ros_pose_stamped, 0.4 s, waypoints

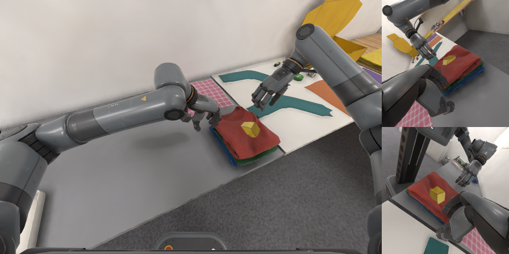R 586 -301 886, -1 0 -100, -42 91 0, 38, tips 16 19 124, 26 74 125, 6 74 124, -15 74 121. L 476 -51 887, 0 -1 -100, -41 91 -1, 38, tips 17 -19 123, 26 -74 124, 6 -74 125, -15 -74 121. Base. Head 0 50. Camera 127 0 1294, 64 0 -77, 0 -100 0
right_pose: {position: {x: 0.5865, y: -0.3007, z: 0.8857}, orientation: {x: 0.214, y: -0.977, z: -0.002, w: 0.004}}
right_gripper: {position: 0.0380}
right_thumb: {thumb_x: 0.0165, thumb_y: 0.0194, thumb_z: 0.1239}
right_index: {index_x: 0.0260, index_y: 0.0737, index_z: 0.1245}
right_middle: {middle_x: 0.0056, middle_y: 0.0741, middle_z: 0.1245}
right_ring: {ring_x: -0.0150, ring_y: 0.0742, ring_z: 0.1206}
left_pose: {position: {x: 0.4763, y: -0.0514, z: 0.8871}, orientation: {x: -0.207, y: 0.978, z: -0.003, w: 0.001}}
left_gripper: {position: 0.0380}
left_thumb: {thumb_x: 0.0168, thumb_y: -0.0194, thumb_z: 0.1234}
left_index: {index_x: 0.0260, index_y: -0.0736, index_z: 0.1242}
left_middle: {middle_x: 0.0056, middle_y: -0.0742, middle_z: 0.1246}
left_ring: {ring_x: -0.0150, ring_y: -0.0743, ring_z: 0.1211}
base: {forward: 0.0000, left: 0.0000, turn_left: 0.000}
head: {pan: 0.001, tilt: 0.872}

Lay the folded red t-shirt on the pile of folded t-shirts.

right_pose: {position: {x: 0.5827, y: -0.3010, z: 0.8902}, orientation: {x: 0.213, y: -0.977, z: -0.003, w: 0.004}}
right_gripper: {position: 0.0376}
right_thumb: {thumb_x: 0.0166, thumb_y: 0.0193, thumb_z: 0.1239}
right_index: {index_x: 0.0259, index_y: 0.0733, index_z: 0.1245}
right_middle: {middle_x: 0.0056, middle_y: 0.0746, middle_z: 0.1245}
right_ring: {ring_x: -0.0155, ring_y: 0.0742, ring_z: 0.1205}
left_pose: {position: {x: 0.4737, y: -0.0545, z: 0.8916}, orientation: {x: -0.208, y: 0.978, z: -0.003, w: 0.001}}
left_thumb: {thumb_x: 0.0170, thumb_y: -0.0192, thumb_z: 0.1233}
left_index: {index_x: 0.0261, index_y: -0.0730, index_z: 0.1243}
left_middle: {middle_x: 0.0056, middle_y: -0.0739, middle_z: 0.1247}
left_ring: {ring_x: -0.0155, ring_y: -0.0746, ring_z: 0.1211}
